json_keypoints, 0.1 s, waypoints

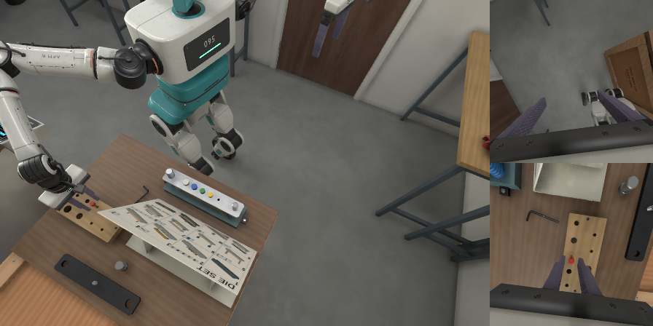R 112 -596 74, 0 0 -100, 23 -97 0, 32. L 407 330 346, 0 0 -100, 0 -100 0, 128. Base. Camera 686 -488 910, -28 38 -88, 76 64 4
{"right": {"points": [112.4, -596.8, 194.2, 106.6, -571.0, 74.3, 118.2, -621.4, 74.1]}, "left": {"points": [407.0, 329.8, 465.8, 407.0, 255.8, 345.8, 407.0, 403.8, 345.8]}, "base": [0.0, 0.0, 0.000]}

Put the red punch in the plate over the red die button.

{"right": {"points": [112.3, -596.5, 187.1, 106.3, -571.0, 67.2, 118.2, -621.3, 67.1]}, "left": {"points": [406.9, 330.0, 465.7, 406.9, 256.0, 345.8, 406.9, 404.0, 345.7]}}
